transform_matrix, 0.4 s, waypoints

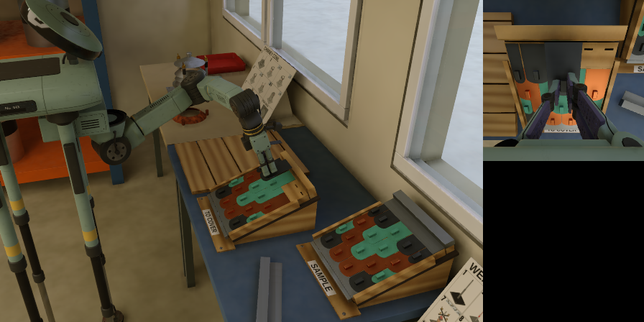R 682 -312 169, 32 -1 -95, -5 -100 -1, 11. Base. Camera 169 -1491 942, 29 81 -50, 94 -34 0
matrix: 0.944 -0.055 0.324 0.682 -0.054 -0.998 -0.012 -0.312 0.324 -0.006 -0.946 0.169; gripper: 0.011
base: 0.000 0.000 0.000

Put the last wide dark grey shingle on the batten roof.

matrix: 0.940 -0.055 0.337 0.687 -0.050 -0.998 -0.022 -0.365 0.338 0.004 -0.941 0.145; gripper: 0.000
